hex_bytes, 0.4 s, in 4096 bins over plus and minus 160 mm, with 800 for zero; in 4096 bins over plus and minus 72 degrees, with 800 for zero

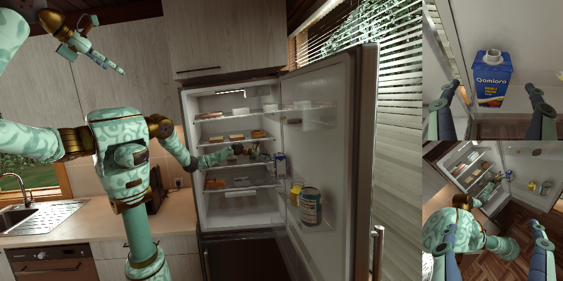R -225 -100 491, 42 58 70, 68 30 -67, 83, tips 0 -50 96, 0 49 97. L 264 319 962, 93 35 -7, -8 0 -100, 80, tips 0 46 97, 0 -45 97. Camera 1661, -2 20 98, 99 12 0

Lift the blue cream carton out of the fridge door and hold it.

80880A8078008008000008008008008008008007F57F69F78008008002B98007CC802800845804
